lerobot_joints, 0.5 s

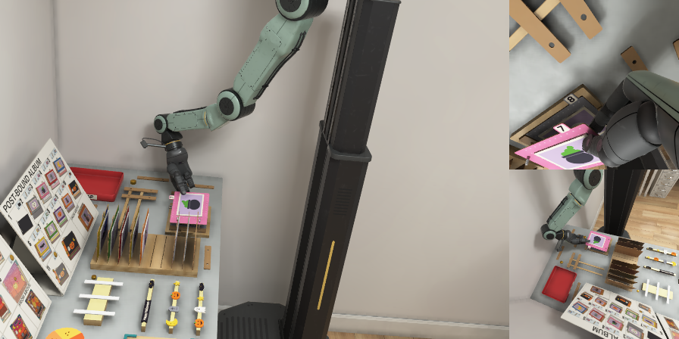R joints 39 21 45 9 -105 41, 364 -128 67, -33 91 -26, -21 -34 -92, 0, tips 19 48 148, 22 64 150, 8 54 76, -13 52 67. Torso joints 823. Base. Camera 326 1595 1071, -10 -88 -46, -99 5 12
{"j1.pos": 39.2, "j2.pos": 20.6, "j3.pos": 45.1, "j4.pos": 9.5, "j5.pos": -105.1, "j6.pos": 40.9, "grip.pos": 0, "thumb_x.pos": 19.3, "thumb_y.pos": 47.5, "thumb_z.pos": 147.8, "index_x.pos": 22.2, "index_y.pos": 63.9, "index_z.pos": 150.1, "middle_x.pos": 8.2, "middle_y.pos": 54.2, "middle_z.pos": 76.1, "ring_x.pos": -13.4, "ring_y.pos": 52.0, "ring_z.pos": 67.1, "t1.pos": 822.8, "forward.pos": 0.0, "left.pos": 0.0, "turn_left.pos": 0.0}

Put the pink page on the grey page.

{"j1.pos": 37.8, "j2.pos": 18.0, "j3.pos": 51.0, "j4.pos": 8.1, "j5.pos": -106.0, "j6.pos": 43.6, "grip.pos": 0, "thumb_x.pos": 19.2, "thumb_y.pos": 45.8, "thumb_z.pos": 147.6, "index_x.pos": 22.9, "index_y.pos": 66.0, "index_z.pos": 150.6, "middle_x.pos": 8.2, "middle_y.pos": 53.4, "middle_z.pos": 76.6, "ring_x.pos": -13.4, "ring_y.pos": 52.0, "ring_z.pos": 67.1, "t1.pos": 822.8, "forward.pos": 0.3, "left.pos": 0.0, "turn_left.pos": 0.0}
